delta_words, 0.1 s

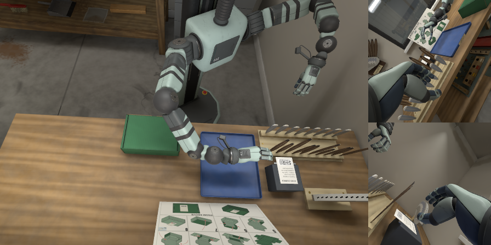R 364 699 186, 83 55 0, 55 -83 -2, 35, tips 12 15 104, 17 63 106, 3 63 105, -10 64 102. L 569 680 492, -4 99 -13, 32 14 94, 30, tips 12 -18 104, 18 -61 105, 3 -61 105, -10 -62 102. Base. Camera 1687, 7 91 41, 100 -7 0

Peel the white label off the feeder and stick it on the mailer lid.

R right 15 down 23 away 1 open 1t500500500i500500500m500500500r500500500 L right 0 open 1t500500500i500500500m500500500r500500500 B500500500
